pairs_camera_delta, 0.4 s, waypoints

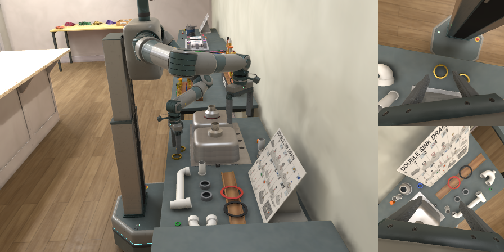R 237 -43 1568, 4 91 42, -77 29 -57, 119. L -72 127 1939, 4 90 43, -33 -39 86, 75. Base. Camera 984, -4 -91 -42

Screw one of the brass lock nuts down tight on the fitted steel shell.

R: position x=+0 y=-1 z=+2 | L: position x=+0 y=+46 z=+20 rotation rx=-0.4 ry=+0.0 rz=-0.1 | base forward=+0 left=+0 turn_left=+0.0
